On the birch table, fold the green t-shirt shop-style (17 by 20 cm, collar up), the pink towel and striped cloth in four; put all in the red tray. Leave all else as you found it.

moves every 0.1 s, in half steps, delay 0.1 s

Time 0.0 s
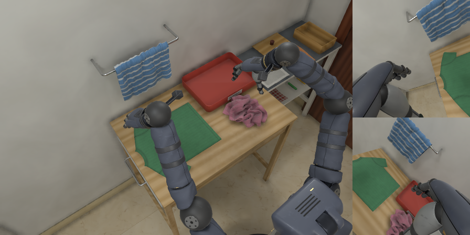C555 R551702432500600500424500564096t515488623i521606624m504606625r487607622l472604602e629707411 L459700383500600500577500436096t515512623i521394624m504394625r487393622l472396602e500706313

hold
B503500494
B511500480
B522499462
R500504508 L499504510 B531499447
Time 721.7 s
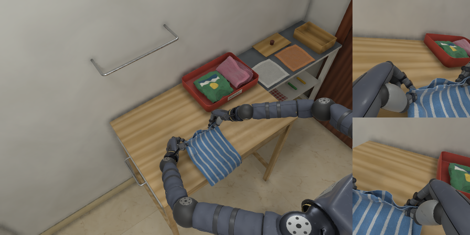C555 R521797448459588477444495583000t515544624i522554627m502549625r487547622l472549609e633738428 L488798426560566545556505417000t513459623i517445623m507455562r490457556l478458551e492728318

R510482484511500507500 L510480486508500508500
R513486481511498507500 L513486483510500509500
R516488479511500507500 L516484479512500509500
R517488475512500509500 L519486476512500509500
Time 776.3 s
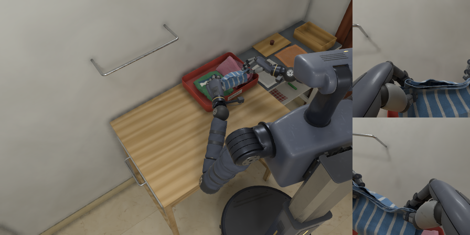C555 R564767516419557515461429559001t515536625i522551626m504551626r487547622l472548609e686749465 L532767497520555581540571442001t515458622i520442625m504442625r488446622l472444609e514787371

R483500541500500500500 L482502539
R480502546 L480502544
R477504550 L477502550
R476504554 L476502554
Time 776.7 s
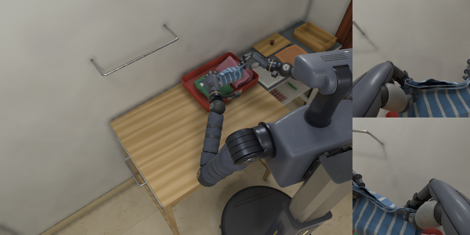C555 R560767526419557514460429559001t515536625i522551626m504551626r487547622l472548609e677755465 L528767507520556581540571441001t515458622i520442625m504442625r488446622l472444609e511785379

R473504557e433536497 L473504555
R470504558e426530499 L471506556
R470508560 L468508558
R470508560 L468510560
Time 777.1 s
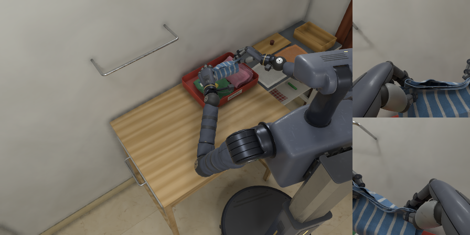C555 R554769540419557514460429559001t515536625i522551626m504551626r487547622l472548609e662761465 L521769521520556581540571441001t515458622i520442625m504442625r488446622l472444609e509782390

R468512558 L469512556
R469512554 L470512552
R473514547 L474514545
R477514540 L476516537
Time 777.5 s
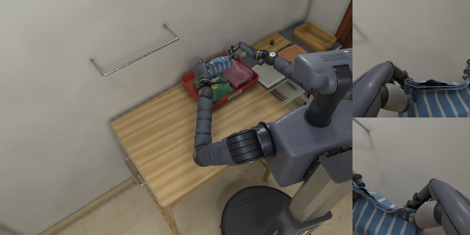C555 R547772551419557514460429559000t515536625i522551626m504551626r487547622l472548609e645760468 L515772531520556581540571441001t515458622i520442625m504442625r488446622l472444609e508778399

R481518532 L480518530
R483520526 L483518526
R486522521 L488520522
R489522518 L490522516
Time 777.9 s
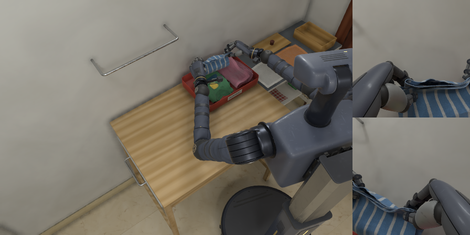C555 R544776556419557514460429559000t515536625i522551626m504551626r487547622l472548609e633755469 L511776537520556581540571441001t515458622i520442625m504442625r488446622l472444609e509776404

R492520516 L488520513
R491518512 L491518510
R495516503 L497516503
R503512495 L503512495
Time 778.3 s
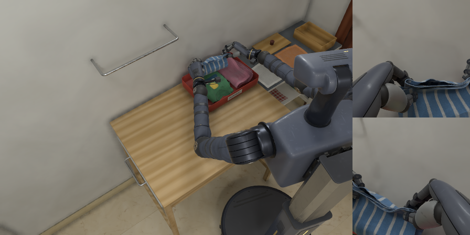C555 R542780558419557515461429559000t515536625i522551626m504551626r487547622l472548609e625749471 L510780539520555581540571442001t515458622i520442625m504442625r488446622l472444609e510775406

R511510490 L507508489
R511508488 L509508488
R510510486 L510510486
R510512484 L510512484
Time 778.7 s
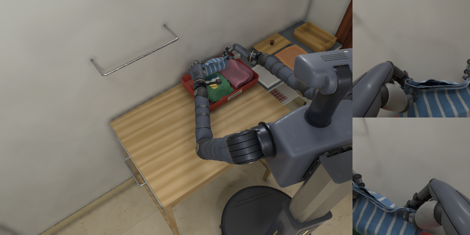C555 R545782555419557515460429559000t515536625i522551626m504551626r487547622l472548609e629755469 L512782536520556581540571442001t515458622i520442625m504442625r488446622l472444609e512777404

R513512481 L513512481
R514512477 L516510477
R519512476 L517512474
R518514472500498500500 L519514474
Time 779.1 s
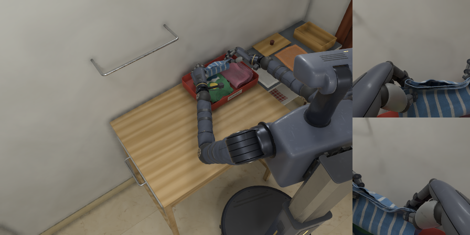C555 R547785551419557515460429559000t515536625i522551626m504551626r487547622l472548609e636762465 L515784532520556581540571442001t515458622i520442625m504442625r488446622l472444609e514780399

R520516472 L519516474
R519518474 L517520474
R517520475498500499500 L517520475498500499500
R516522477 L516522477
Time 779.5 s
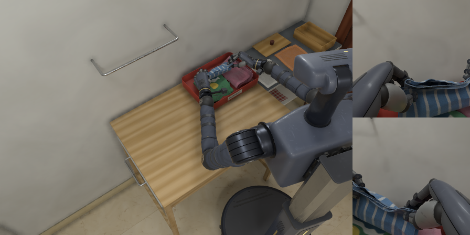C555 R551788545419558514460430559000t515536625i522551626m504551626r487547622l472548609e643767461 L518788526520556580540570441001t515458622i520442625m504442625r488446622l472444609e518784394

R514522479498500499500 L516522479498500499500
R513520483498500499500 L513522481497500497500
R510520486497500497500 L510518486
R509518488 L507518487
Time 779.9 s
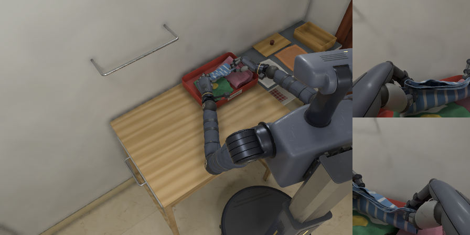C555 R554793541420559513459431560000t515536625i522551626m504551626r487547622l472548609e646770458 L521793522521557579541569440001t515458622i520442625m504442625r488446622l472444609e521786390

R507518489 L507518489498500499500
R506516491498500499500 L506516491496500499500
R503512495496500499500 L506514493
R503510495 L503510495499500498500
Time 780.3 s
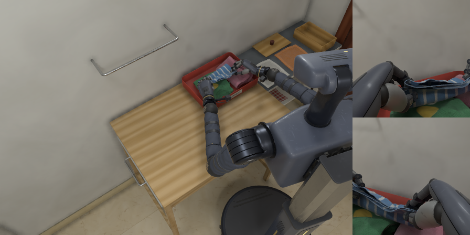C555 R555797540421560512459433561000t515536625i522551626m504551626r487547622l472548609e648771457 L523797520521558578541568439001t515458622i520442625m504442625r488446622l472444609e523787388

R503508497499500498500 L501506498
L500502500
hold
hold
Rl500501500
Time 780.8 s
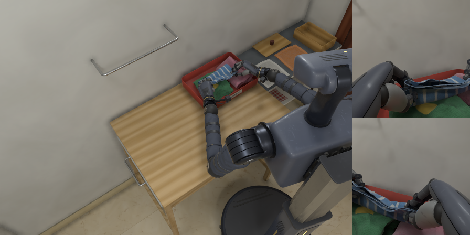C555 R555797539421560512458433562000t515536625i522551626m504551626r487547622l472548609e648771457 L523797520521558578542567439001t515458622i520442625m504442625r488446622l472444609e523787388

R499498502502500501500t502520493i499491496m500496497r500502500l500503500
Rt501508497i499500499m500502499r500508500l500508500 Lt501491497i500508498m500503499r500499500l500499500
Rt500503499i499507501m500504499r500508500l500509501 Lt500501500i500502499m499500500r500496500l500496500
R498500499t500496499i499508499m500508499r501508500l500510500 Lt500508502i501499500m500498501r500494500l500494500
R498500501t500498500i500504499m500505500r500505500l500505500 L500500500501500502500t500511502i501496500m500496501r500493500l500493500
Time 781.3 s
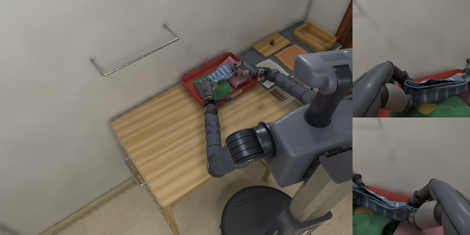C555 R555797540421560512458433561003t515538625i521556627m504555625r487554622l472557610e648771457 L523797520521558578542567439002t515459623i520442625m504442625r488444622l472442609e523787388

Rt500494500i500506499m500507501r500507500l500506499 Lt500511502i501495501l501495500
R499498502501500502500i500503500m500504500 Lt500506500i500496500m500497500r500496500l501496500
Rt500495500i500504500m500504500r500506500l500505500 Li500497500m500498500r500497500l500497500
Rm500503500l500504500 L499500502t500502500i500497500m500497500r500497500l500497500
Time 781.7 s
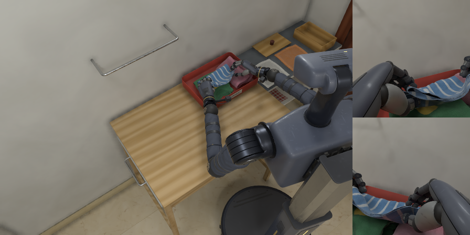C555 R555797540420559513459432561016t515531624i521562625m504563625r487562622l472564609e647771457 L523797520521558579541568439018t515470624i521437625m504437625r488437622l473435609e523787388

R498500499t500496500i500504500m500503500r500504500l500504500 Li500497500m500497500r500497500l500497500
hold
Ri500502500
hold
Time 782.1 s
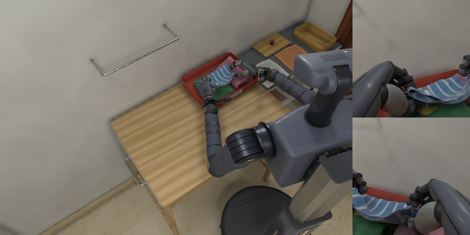C555 R555797540420559513459432561023t515528624i521566625m504565625r487566622l472568609e646771457 L523797520521558579541568439023t515472625i521434625m504434625r487434622l473432609e523787388

L500500500502500501500
hold
hold
hold
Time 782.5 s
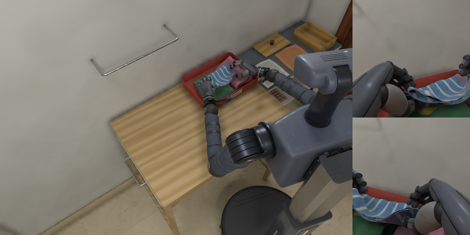C555 R555797540420559513459432561023t515528624i521566625m504565625r487566622l472568609e646771457 L523797520521557579541568440023t515472625i521434625m504434625r487434622l473432609e524787388

L499498498
R503500503 L497498497
R505500505m500501500l500501500 L495500497
R507498506501500498500 L495500497498498499500
R509500506501502498500r500501500 L493500494t500501500m500499500r500499500l500499500
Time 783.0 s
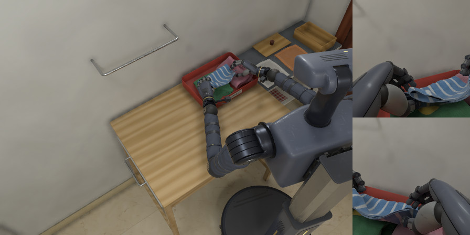C555 R556797541421560513459432561024t515527624i521566625m504566625r487566622l472569609e647771457 L522797520520558579541568440023t515472625i521434625m504434625r487434622l473432609e523787388

R511498507 L491498494498498501500
R511498507501502498500 L489500493
R512498509 L488500491
R516500510501502498500t500499500i500501500 L486498490498498499500i500499500
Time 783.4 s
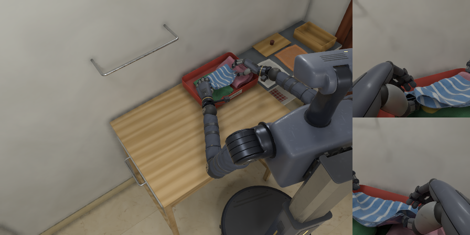C555 R558797542422560514459432561024t515527624i521566625m504566625r487567622l472569609e648771458 L519797518519559579541568439024t515473625i521434625m504433625r487433622l473431609e522787386

R518498511501502498500 L486498490498498501500
R518498511499502498500 L487498488498498501500
R518496511499502498500e505498503 L487500488498498501500
R518498511499502496500m500501500l500501500 L485498488498498501500
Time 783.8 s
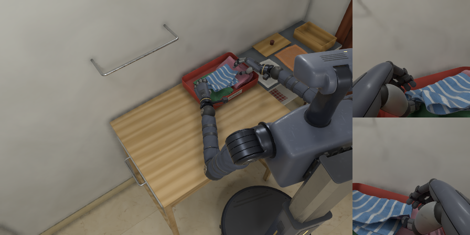C555 R563796545423562515458434562025t515527624i521567625m504566625r487567622l472569609e650770459 L516797516517561578542567438025t515473625i521433625m504433625r487433622l473431609e519787384

R516498508 L484496490498498499500e476494490
R516496510 L486496490496498499500e476494490
R514496508499502498500 L488496491
R513496507 L492498492498500499500
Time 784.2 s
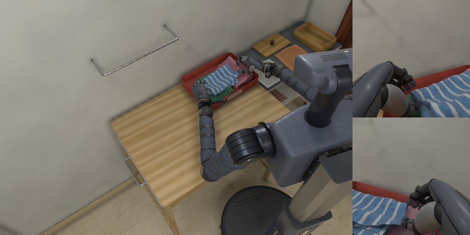C555 R566796547425564515458435563025t515527624i521567625m504567625r487567622l472570609e652769459 L513796514517562577543565438025t515473625i521433625m504433625r487433622l473431609e515786382

R511496505 L492498492498500501500
R509496504501500498500 L491498494
R507496504 L493498494498498499500
R505498503499500498500 L495498495
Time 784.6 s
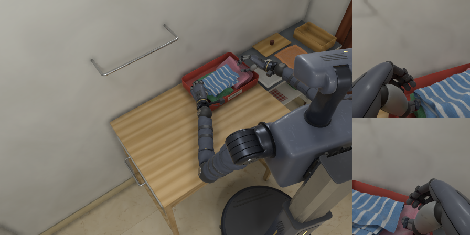C555 R567795548425565515457435563025t515527624i521567625m504567625r487567622l472570609e654768460 L512796512516563576543565437025t515473625i521433625m504433625r487433622l473431609e513785381

R504500501
L498500499
hold
hold
R502492501t500499500i500501500r500501500 L501494498498500499500t500501500i500499500m500499500r500499500l500499500
